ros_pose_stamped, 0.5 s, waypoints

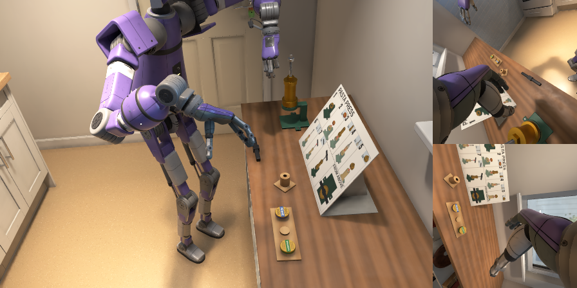R 537 -369 371, 57 -40 -72, 57 82 0, 96, tips 15 -12 123, 21 106 124, 4 106 125, -13 107 122. L 366 200 303, 11 19 -97, -36 92 14, 42, tips 15 -18 125, 24 -75 126, 7 -75 126, -10 -40 66. Base. Camera 1013 -1019 1014, -49 62 -61, 82 56 -9
right_pose: {position: {x: 0.5370, y: -0.3688, z: 0.3714}, orientation: {x: 0.277, y: 0.885, z: -0.112, w: 0.358}}
right_gripper: {position: 0.0960}
right_thumb: {thumb_x: 0.0150, thumb_y: -0.0121, thumb_z: 0.1231}
right_index: {index_x: 0.0211, index_y: 0.1056, index_z: 0.1242}
right_middle: {middle_x: 0.0039, middle_y: 0.1063, middle_z: 0.1253}
right_ring: {ring_x: -0.0125, ring_y: 0.1067, ring_z: 0.1216}
left_pose: {position: {x: 0.3657, y: 0.1996, z: 0.3032}, orientation: {x: -0.176, y: 0.978, z: 0.086, w: 0.072}}
left_gripper: {position: 0.0417}
left_thumb: {thumb_x: 0.0153, thumb_y: -0.0184, thumb_z: 0.1245}
left_index: {index_x: 0.0235, index_y: -0.0751, index_z: 0.1257}
left_middle: {middle_x: 0.0066, middle_y: -0.0751, middle_z: 0.1257}
left_ring: {ring_x: -0.0101, ring_y: -0.0403, ring_z: 0.0657}
base: {forward: 0.0000, left: 0.0000, turn_left: 0.000}

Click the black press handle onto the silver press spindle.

right_pose: {position: {x: 0.5371, y: -0.3690, z: 0.3711}, orientation: {x: 0.277, y: 0.885, z: -0.112, w: 0.358}}
right_thumb: {thumb_x: 0.0149, thumb_y: -0.0120, thumb_z: 0.1231}
left_pose: {position: {x: 0.3697, y: 0.1473, z: 0.2331}, orientation: {x: -0.444, y: 0.879, z: 0.149, w: 0.093}}
left_gripper: {position: 0.0406}
left_thumb: {thumb_x: 0.0151, thumb_y: -0.0184, thumb_z: 0.1245}
left_index: {index_x: 0.0235, index_y: -0.0746, index_z: 0.1257}
left_ring: {ring_x: -0.0100, ring_y: -0.0403, ring_z: 0.0658}
